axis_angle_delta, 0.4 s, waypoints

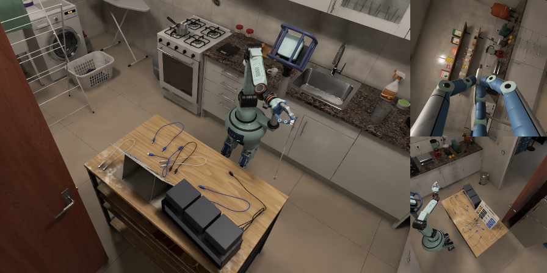R 352 433 610, 39 92 2, -18 10 -98, 4, tips 0 -13 147, 8 5 145, -2 7 143. Base. Camera 1491 717 1574, -57 -40 -72, -62 78 6

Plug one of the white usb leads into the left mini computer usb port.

position: 0.3 -3.3 6.9; rotation: -0.06 0.51 0.86 0.9; gripper: 0.4; thumb: 0.0 1.8 -1.0; index: -1.9 -1.2 -1.4; middle: 1.3 -1.3 -1.1
